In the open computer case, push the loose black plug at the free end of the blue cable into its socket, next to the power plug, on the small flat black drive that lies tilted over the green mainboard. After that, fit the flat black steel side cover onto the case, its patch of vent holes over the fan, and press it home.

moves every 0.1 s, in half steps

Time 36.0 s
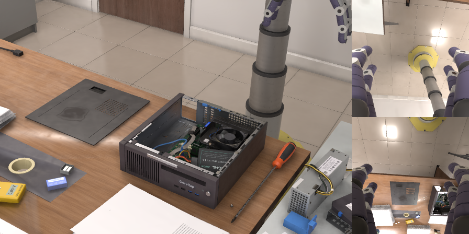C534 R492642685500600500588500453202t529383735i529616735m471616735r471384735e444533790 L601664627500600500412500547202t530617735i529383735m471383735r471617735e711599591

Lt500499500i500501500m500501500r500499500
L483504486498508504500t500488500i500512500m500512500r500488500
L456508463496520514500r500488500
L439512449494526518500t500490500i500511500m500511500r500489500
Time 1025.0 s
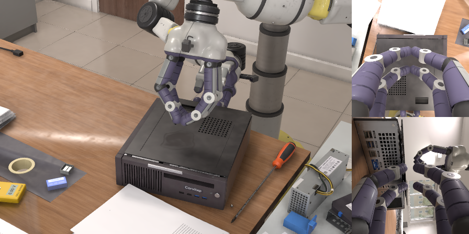C534 R526704587468490406503400509014t530480734i529520734m471520734r471480734e483719761 L508686532487591461405500533000t530513731i529492731m471489731r471510731e631634593

Lt500506502i500495503m500495502r500505502
Lm500496502
hold
Lt500488495i500516492m500516493r500484493
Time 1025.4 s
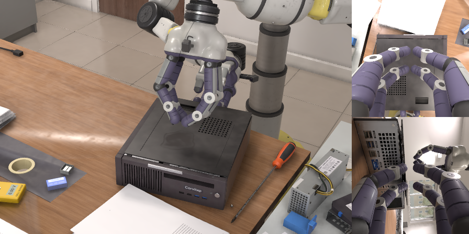C534 R526704587468490406503400509014t530480734i529520734m471520734r471480734e483719761 L508686532487591461405500533003t530517732i529488734m471486732r471513732e631634593

Lt500476489i500533482m500533483r500467483
Lt500473487i500536478m500537479r500463479
Lt500481491i500527485m500528485r500472485
Rr500505499 Lt500488494i500519490m500520490r500480490
Lt500494497i500511495m500511495r500488495
Lt500500499i500503499m500503499r500497499
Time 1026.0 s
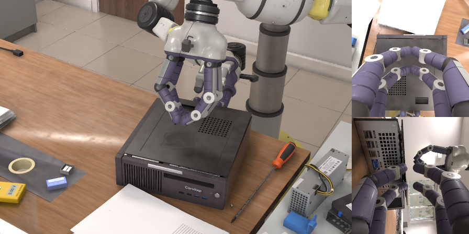C534 R526704587468490406503400509014t530480734i529520734m471520734r471481735e483719761 L508686532487591461405500533000t530513731i529493731m471489731r471509731e631634593

Lt500505502i500494502m500495502r500505502
hold
Li500496502
Lt500489495i500516493m500516493r500484493
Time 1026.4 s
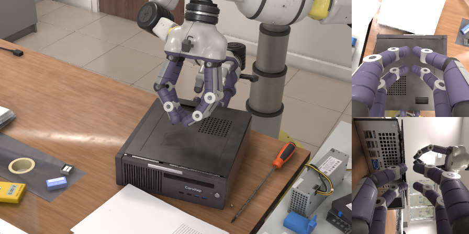C534 R526704587468490406503400509014t530480734i529520734m471520734r471481735e483719761 L508686532487591461405500533003t530517732i529488733m471485732r471513733e631634593

Rr500504498 Lt500476489i500533482m500533483r500467483
Lt500474487i500537478m500537479r500463479
Lt500482491i500527485m500528485r500472485
Lt500488494i500519490m500520490r500481490
Lt500494497i500511495m500512495r500489495
Lt500500499i500503499m500503499r500497499
Lt500506502i500495503m500495502r500505502
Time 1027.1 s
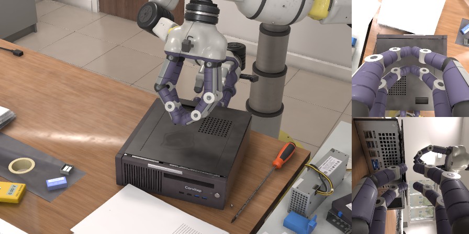C534 R526704587468490406503400509014t530480734i529520734m471520734r471481735e483719761 L508686532487591461405500533000t530513731i529492731m471489731r471510731e631634593

hold
Lt500503501r500503501
Lt500488495i500516492m500516493r500484493
Rr500503498 Lt500476489i500533482m500533483r500467483
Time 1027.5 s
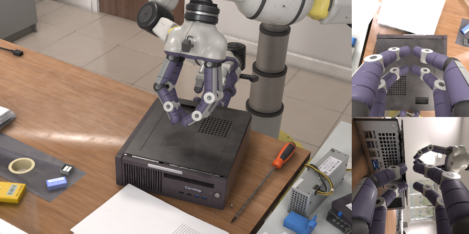C534 R526704587468490406503400509014t530480734i529520734m471520734r471481735e483719761 L508686532487591461405500533000t530515731i529492732m471488732r471510732e631634593

Lt500473487i500536478m500537479r500463479
Lt500481491i500527485m500528485r500472485
Lt500488494i500519490m500520490r500480490
Rr500505499 Lt500494497i500511494m500512494r500489494
Lt500500499i500503498m500503498r500497498
Lt500506502i500495502m500495502r500505502
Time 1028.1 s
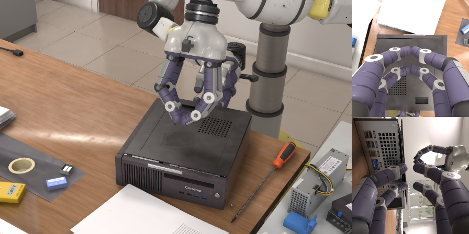C534 R526704587468490406503400509014t530480734i529520734m471520734r471480734e483719761 L508686532487591461405500533000t530513731i529492732m471489731r471510731e631634593

Lt500505502
Lt500502501i500498501m500499501r500501501
Lt500487495i500517492m500518492r500482492
Lt500475489i500533482m500534482r500466482
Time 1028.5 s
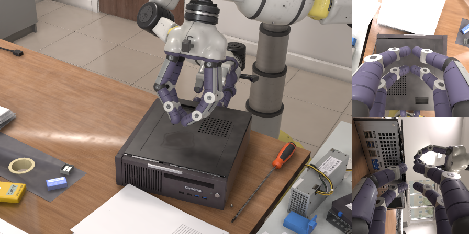C534 R526704587468490406503400509014t530480734i529520734m471520734r471480735e483719761 L508686532487591461405500533000t530514731i529492732m471489731r471510732e631634593

Lt500475488i500534480m500535480r500465480
Lt500483491i500526486m500526486r500474486
Lt500489495i500518491m500518491r500482491
Lt500495497i500510495m500510495r500490495
Rr500505498 Lt500501500i500501500m500502499r500499499
Lt500505502i500494503m500495502r500505502
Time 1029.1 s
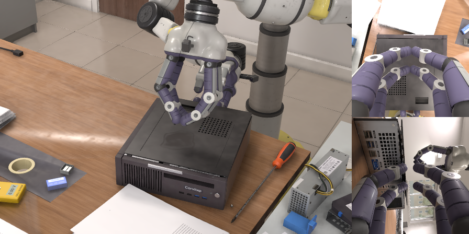C534 R526704587468490406503400509014t530480734i529520734m471520734r471480735e483719761 L508686532487591461405500533000t530514732i529492732m471488731r471510731e631634593

Lt500504501i500495502m500496502
hold
Lt500488495i500516492m500516493r500484493
Rr500505499 Lt500476489i500533482m500533483r500467483
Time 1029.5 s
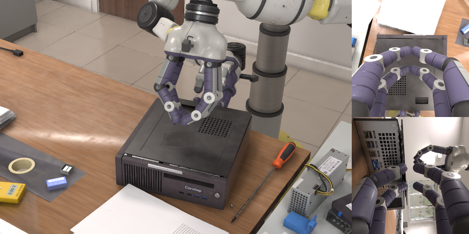C534 R526704587468490406503400509014t530480734i529520734m471520734r471480734e483719761 L508686532487591461405500533000t530513731i529492731m471489731r471509731e631634593

Lt500474487i500536478m500537478r500463478
Lt500482491i500527485m500528485r500472485
Lt500488494i500519490m500520490r500480490
Lt500494497i500511495m500511495r500489495
Lt500500499i500503499m500503498r500497498
Lt500506502i500495503m500495502r500505502
hold
